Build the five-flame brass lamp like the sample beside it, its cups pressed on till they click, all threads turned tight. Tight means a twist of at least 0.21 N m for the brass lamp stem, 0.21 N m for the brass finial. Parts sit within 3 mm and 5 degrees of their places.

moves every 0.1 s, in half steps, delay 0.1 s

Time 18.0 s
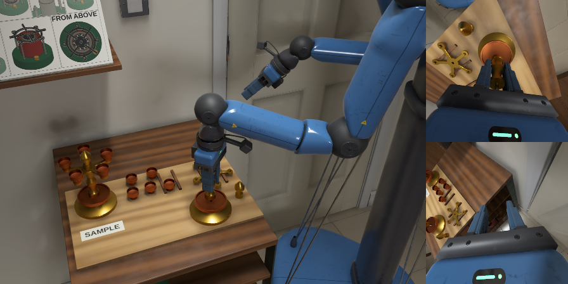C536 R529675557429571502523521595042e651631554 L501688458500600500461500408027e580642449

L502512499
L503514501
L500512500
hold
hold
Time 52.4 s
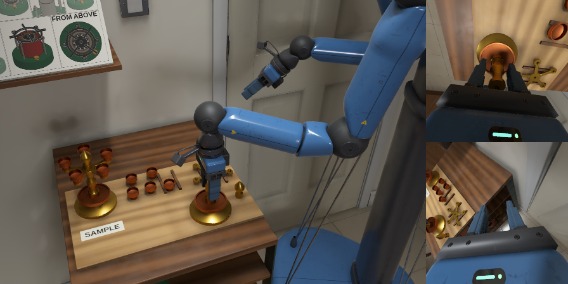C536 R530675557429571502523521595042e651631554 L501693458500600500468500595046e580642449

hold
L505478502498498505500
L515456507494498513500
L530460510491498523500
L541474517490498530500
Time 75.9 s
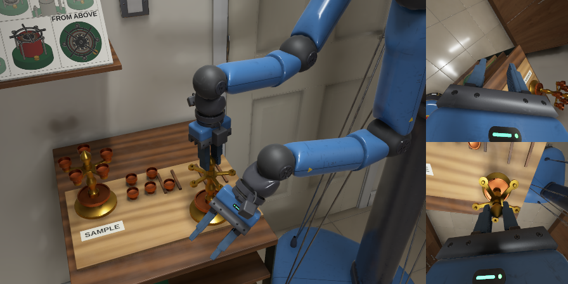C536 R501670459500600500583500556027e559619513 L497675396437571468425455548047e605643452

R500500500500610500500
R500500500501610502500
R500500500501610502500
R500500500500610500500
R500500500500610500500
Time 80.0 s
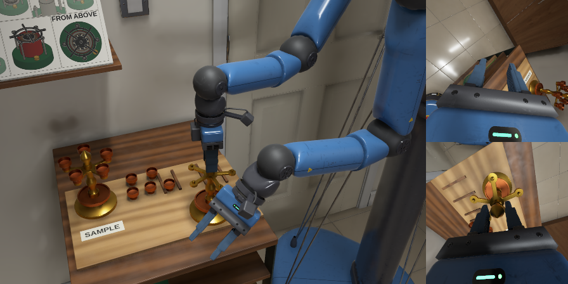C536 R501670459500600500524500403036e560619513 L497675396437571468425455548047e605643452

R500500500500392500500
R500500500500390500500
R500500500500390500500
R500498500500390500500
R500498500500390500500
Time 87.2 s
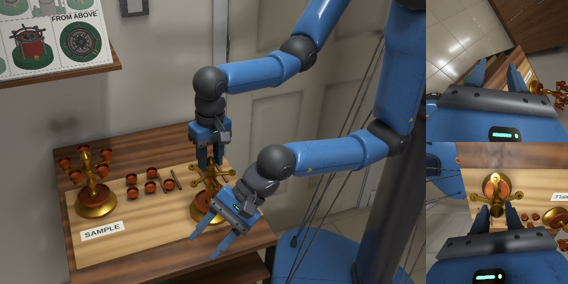C536 R501671458500600500421500438036e559619513 L497675396437571468425455548047e605643452

R500498500500390500500
R500498500500392500500
R500500500500392500500
R500500500500390500500
R500500500500390500500
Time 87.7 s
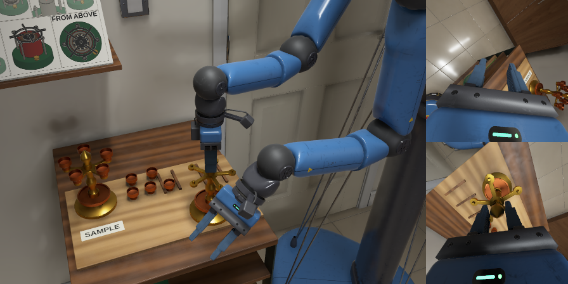C536 R501671458500600500514500401036e559619513 L497675396437571468425455548047e605643452

R500500500500390500500
R500498500500390500500
R501498502500392500500
R501500502500392500500
R500500500500390500500
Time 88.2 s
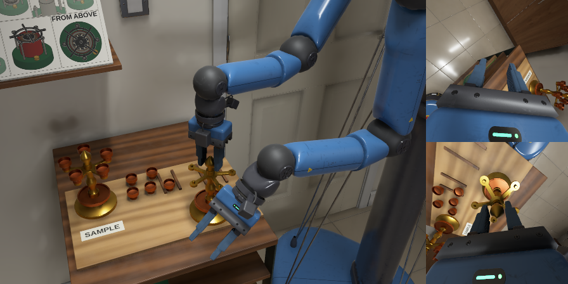C536 R501671459500600500593500462036e559619513 L497675396437571468425455548047e605643452

R500500500500390500500
R500498500500390500500
R500500500500390500500
R500500500500392500500
R502500499500392500500
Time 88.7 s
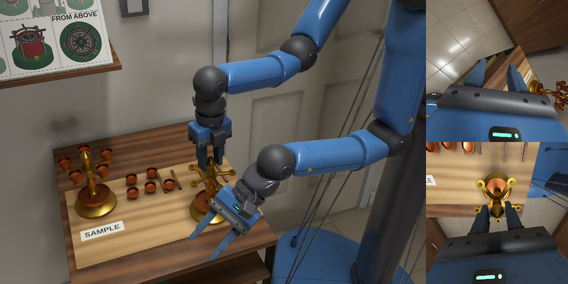C536 R501671459500600500579500561036e559619513 L497675396437571468425455548047e605643452

R502498499500390500500
R500498500500390500500
R500500500500390500500
R500500500500390500500
R501500502500416500500
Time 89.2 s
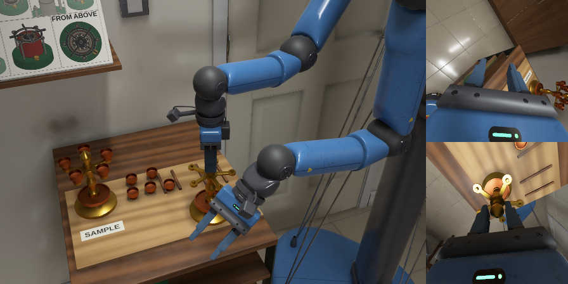C536 R501671458500600500487500599036e559619513 L497675396437571468425455548047e605643452

R501500502498460501500
hold
R500498500500500500500
hold
R500500500500500500464
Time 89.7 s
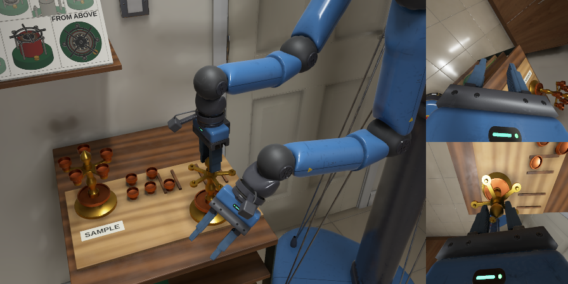C536 R501671459500600500450500587036e560620513 L497675396437571468425455548047e605643452

R500500500
hold
hold
hold
hold
R500498500500526500500
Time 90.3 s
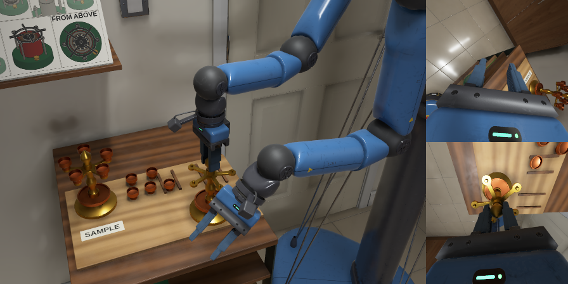C536 R501671458500600500450500587027e560620513 L497675396437571468425455548047e605643452

R500498500500570500500
R500500500500600500500
R500500500500608500500
R500500500500610500500
R500500500500610500500
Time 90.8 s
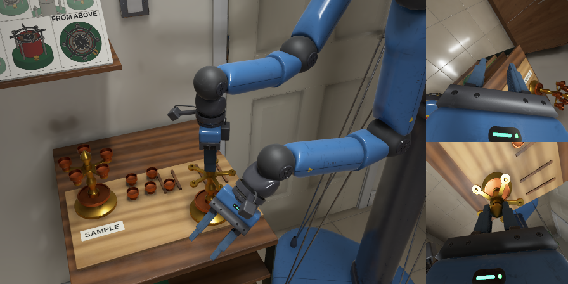C536 R501671458500600500514500599027e560620513 L497675396437571468425455548047e605643452

R500500500500608500500
R501500502500608500500
R501500502500610500500
R501500502500610500500
R501500502500610500500
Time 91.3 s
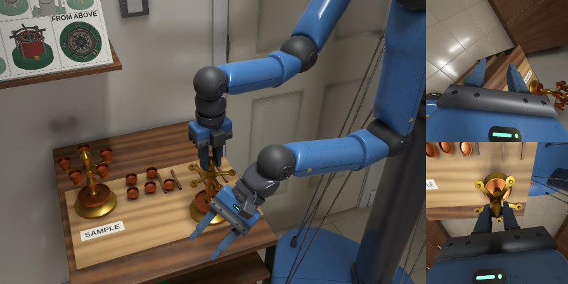C536 R501671458500600500593500538027e560620513 L497675396437571468425455548047e605643452

R500500500500610500500
R500500500500610500500
R501500502500610500500
R501500502500610500500
R501500502500610500500
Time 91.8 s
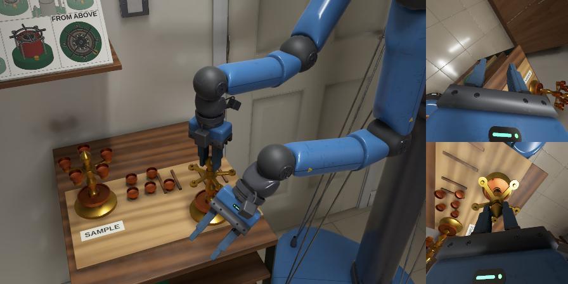C536 R501671458500600500579500439027e559619513 L497675396437571468425455548047e605643452

R501500502500610500500
R500500500500608500500
R500500500500610500500
R500500500500610500500
R500500500500610500500
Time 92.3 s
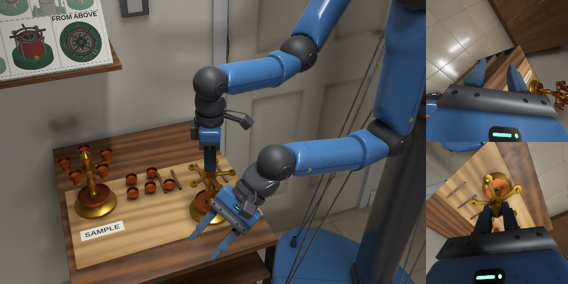C536 R501671458500600500487500401027e559619513 L497675396437571468425455548047e605643452

R500500500500610500500
R500500500500610500500
R500500500500608500500
R500500500500608500500
R500500500500610500500
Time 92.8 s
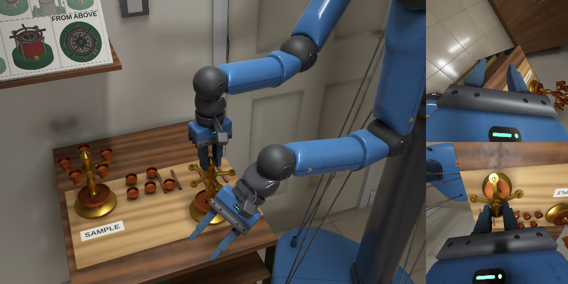C536 R501671459500600500408500462027e559619513 L497675396437571468425455548047e605643452

R500500500500610500500
R500500500500610500500
R500500500500586500500
R500500500500540500500
R500500500500510500500
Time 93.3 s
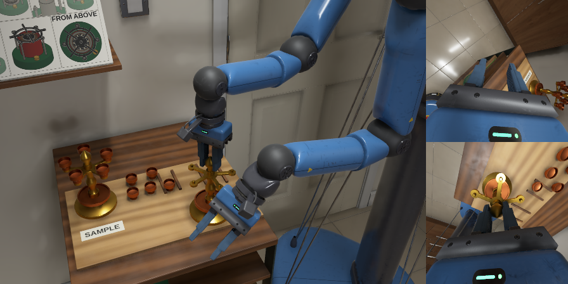C536 R501671459500600500416500555027e560620513 L497675396437571468425455548047e605643452

hold
hold
R500500500500500500510
R500500500500500500509
hold
hold
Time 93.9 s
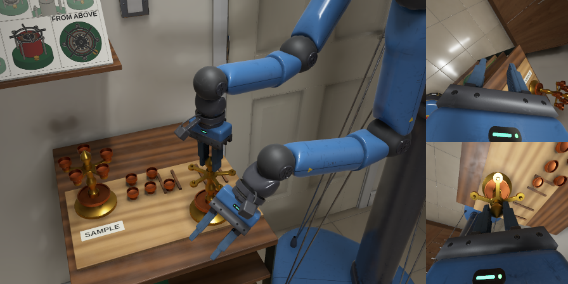C536 R501671459500600500419500559035e560620513 L497675396437571468425455548047e605643452

R500498500500476500500
R500498500500434500500
R500498500500404500500
R500500500500396500500
R500500500500396500500
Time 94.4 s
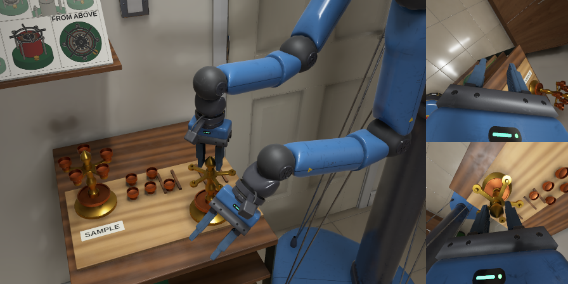C536 R501671458500600500402500519036e559619513 L497675396437571468425455548047e605643452

R501500502500396500500
R503500501500398500500
R502500499500396500500
R500498500500396500500
R500498500500396500500
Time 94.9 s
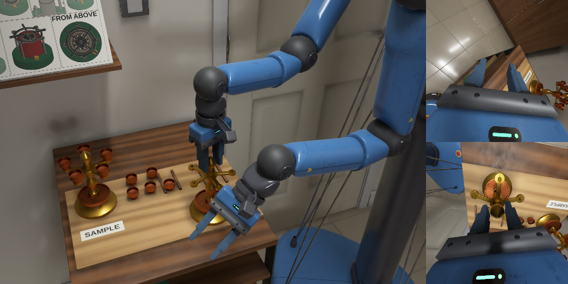C536 R501671458500600500430500428036e560620513 L497675396437571468425455548047e605643452

R500500500500396500500
R500500500500396500500
R500498500500420500500
R500498500500462500500
hold
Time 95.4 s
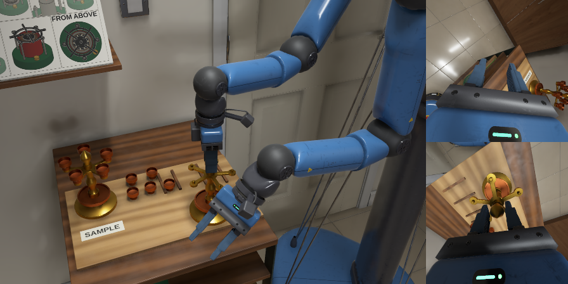C536 R501671458500600500515500401036e560619513 L497675396437571468425455548047e605643452

hold
R500500500500500500464
hold
hold
hold
hold
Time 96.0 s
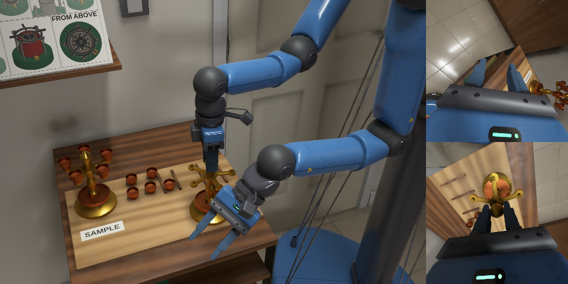C536 R501671458500600500519500402027e559619513 L497675396437571468425455548047e605643452

hold
R501500502500506500500
R501500502500534500500
R500502500500562500500
R500502500500574500500
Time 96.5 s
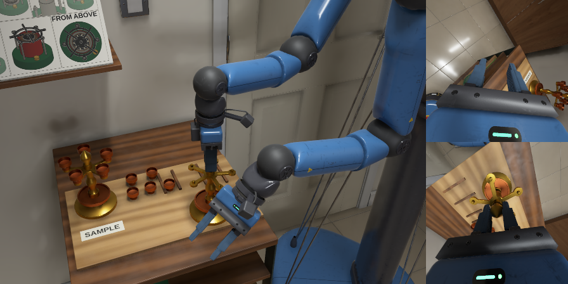C536 R501671458500600500502500400027e560619513 L497675396437571468425455548047e605643452

R500504500500576500500
R500504500500578500500
R500506500500578500500
R500508500500576500500
R500508500500576500500
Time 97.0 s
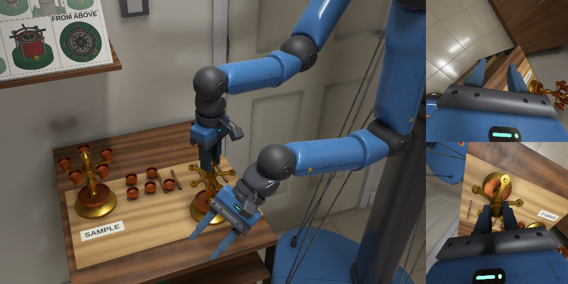C536 R501671458500600500434500425027e559619513 L497675396437571467425455548047e605643452

R500510500500578500500
R500510500500576500500
R500512500500568500500
R500514500500560500500
R500514500500558500500
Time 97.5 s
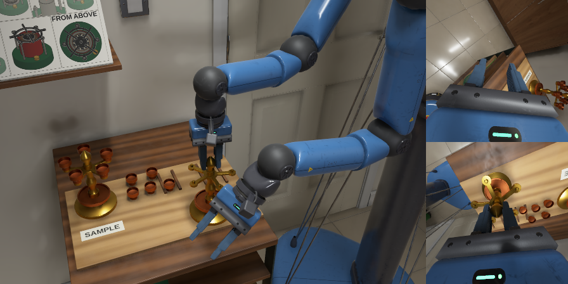C536 R501671459500600500401500484027e559619513 L497675397437571467425455548047e605643452

R500514500500558500500
R500514500500558500500
R500514500500554500500
R501512502500534500500
R501512502500514500500
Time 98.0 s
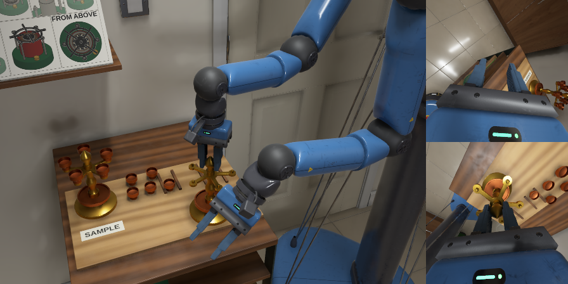C536 R501671458499600500406500533027e559619513 L497675396437571467425455548047e605643452

hold
hold
R501512502502502499518
hold
hold
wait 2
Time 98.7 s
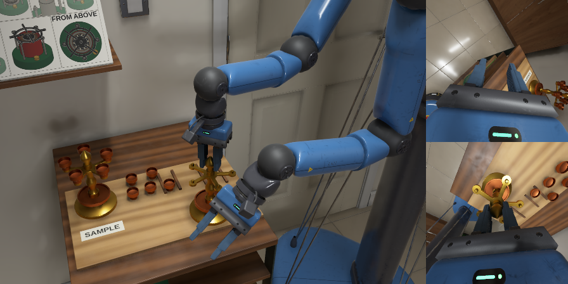C536 R501671458499600500407500536027e560619513 L497675396437571467425455548047e605643452

hold
hold
hold
hold
R499472498496500501500
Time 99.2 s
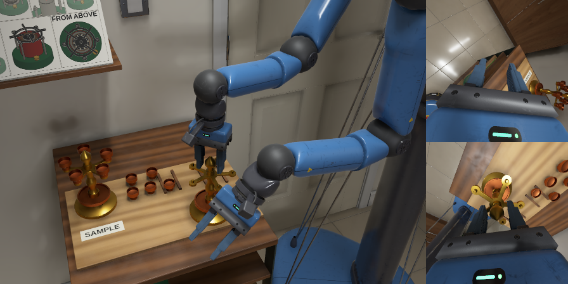C536 R501673459500600500407500537045e560620513 L497675396437571468425455548047e605643452

R497448499491500505500 L495500504499502498500
R493446503486500514500 L478502526493510498500
R488454509480502520500 L458502548487518501500
R484456515477504524500 L442502567485524499500
R480458520475504525500 L433502577482528498500
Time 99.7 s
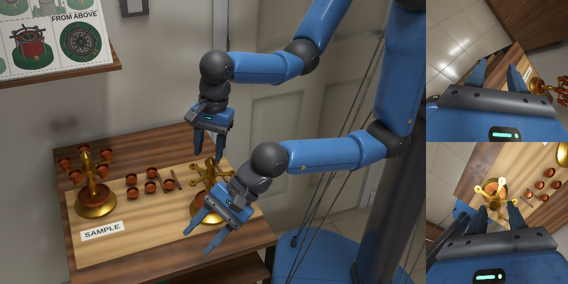C536 R500662459490599490407494538045e563624517 L492676402435569469428458556047e604643451

R474472532474506523500 L430504580481528501500
R464490546476510520500 L428504581480528503500
R456514560479512519500 L428502581480528503500
R452532570480516516500 L431502582481526501500
R451542574482518513500 L431504582481524501500
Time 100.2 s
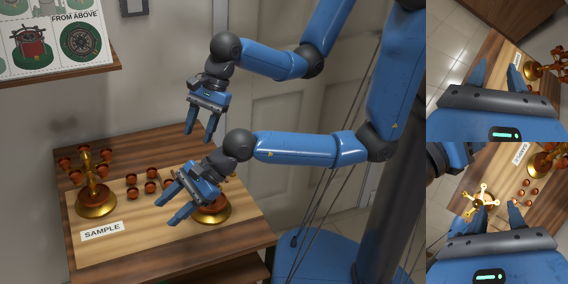C536 R491657470468590470413485547045e570633530 L473676424427563474446471579047e595644447

R452544576483518511500 L432506580482524503500
R454546575485518510500 L437516582485524499500
R454546575487518511500 L442528582486522497500
R452546576487520511500 L450540581488520492500
R452546576486522509500 L458550580491518486500
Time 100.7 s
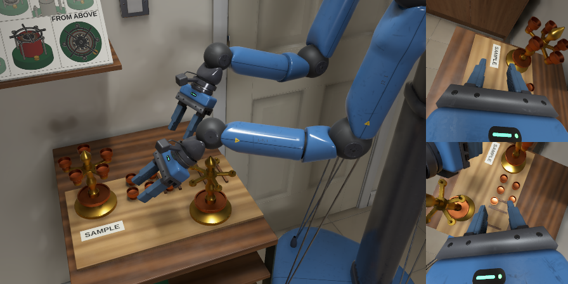C536 R478669491453580463424484563045e577639543 L455680447422560480465485593047e580642449

R455546577488522509500 L462556579490518485500
R456544575488522509500 L465558576492518484500
R463536561492518507500 L472548562494514485500
R474526544496512506500 L481534546495510487500
R487512522497506503500 L492518524
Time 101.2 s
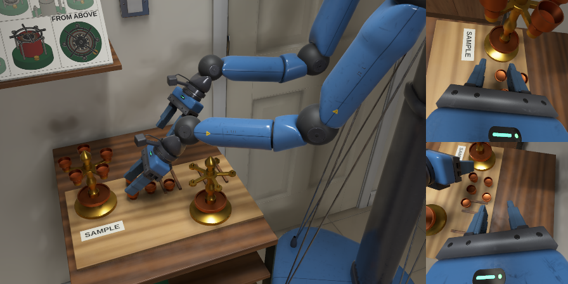C536 R466681511440572465439487578045e579640549 L445695467428569487480498598047e562637456

R497502508 L498504507499502498500
hold
hold
hold
hold
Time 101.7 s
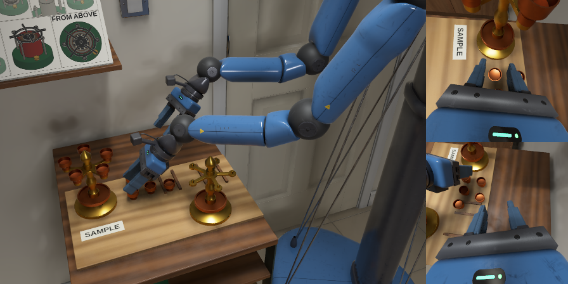C536 R464683514438571466442487580045e579640550 L443697470430571487482500598047e559635458

L500516500
L503532501
L503532501
L502526499
L502514499
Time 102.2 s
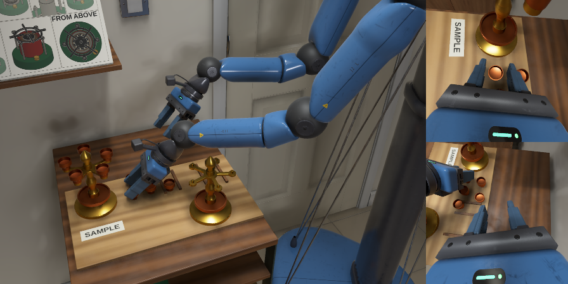C536 R464683514438571466442487580045e579640550 L444703470430571487482500598047e557634458

hold
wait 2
L500500500500500500460
L500500500500500500460
L500498500500500500460
L500498500500500500460
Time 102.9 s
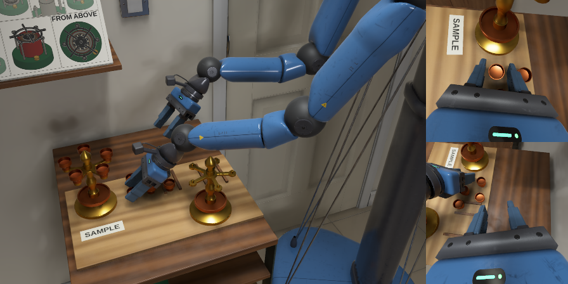C536 R464683514438571466442487580045e579640550 L444705470430571487482500598044e556634458

L500500500500500500467
hold
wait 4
L507472495501496502500
L515444488500492504500
L527424481498488507500
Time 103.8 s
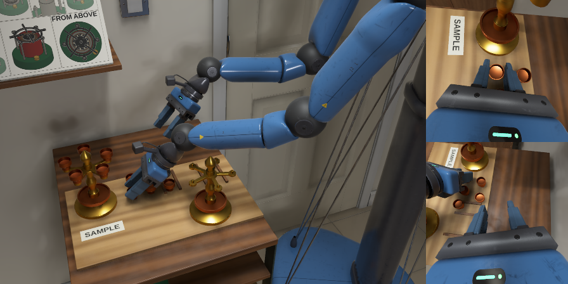C536 R464683514438571466442487580045e579640550 L444702470430570487481500598033e558635458

L536412476499484509500
R502498499 L539408472501482508500
L540410470500480506500
L551420465501478504500
L564432465501478502500
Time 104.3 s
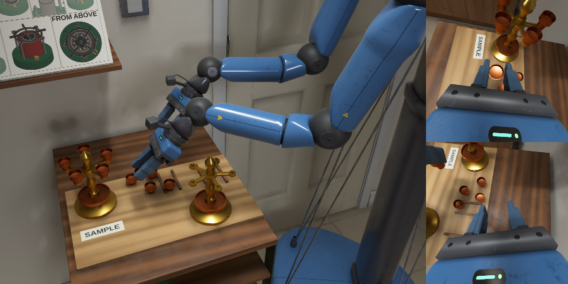C536 R464683514438571466442487580045e579640550 L453679463428566476467498594033e572640455

L577450462501480497500
L589468459500480494500
L596482459499482492500
L593492462501482491500
L574504470501486491500
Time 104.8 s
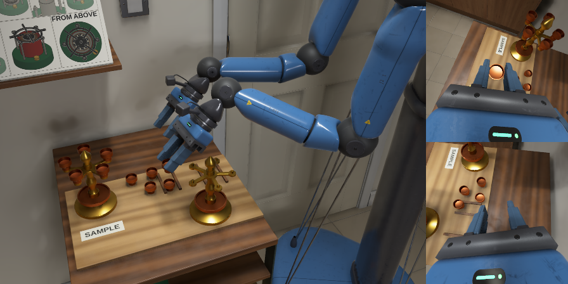C536 R464683514438571466442487580045e579640550 L475667453436568465450498587033e588643450

L552514478500490494500
L525512488
L507506497
hold
hold
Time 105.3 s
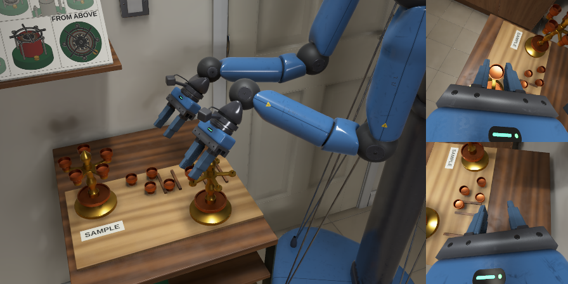C536 R464683514438571466442487580045e579640550 L487668448442571460444500583033e596644448

hold
L503502501
L503506501
L500510500
L500514500
L500516500
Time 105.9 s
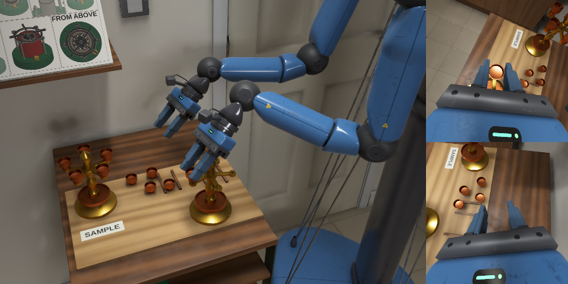C536 R464683514438571466442487580045e579640550 L488670448442571460444500583033e596644447

L499522498
L499522498
L499532498
L499542496
hold
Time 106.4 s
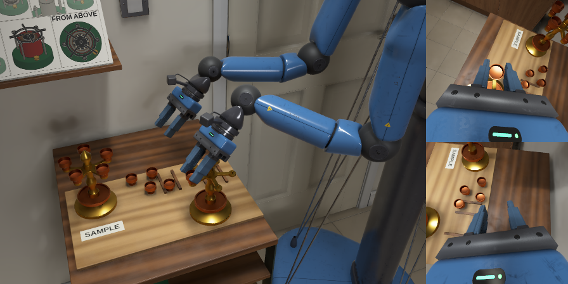C536 R465682514438570466442487580045e579640550 L488672448440569460444499583033e597644447

L497540497
hold
hold
hold
L499522498
L499510498
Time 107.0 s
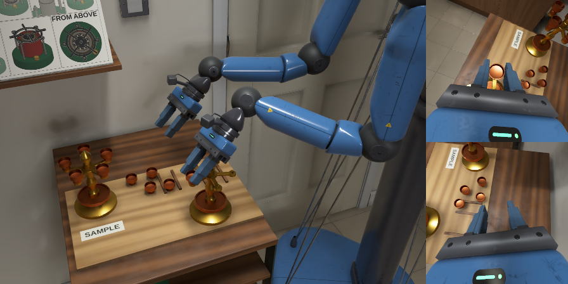C536 R465682514438570466442487580045e579640550 L488672448439568459444499583033e597644447

L499502498
L500496500
L500494500
hold
hold
